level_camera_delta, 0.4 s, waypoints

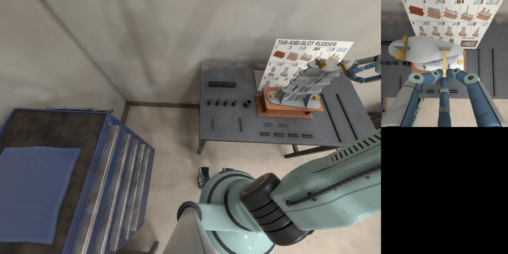R 648 390 389, 1 87 49, 85 25 -47, 3, tips 0 -10 146, 8 5 146, -8 4 146. Base. Camera 1500, 0 93 37, 100 0 0

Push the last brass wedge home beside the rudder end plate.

R500499509497500500497t501510494i490489492m506496497 B500500500
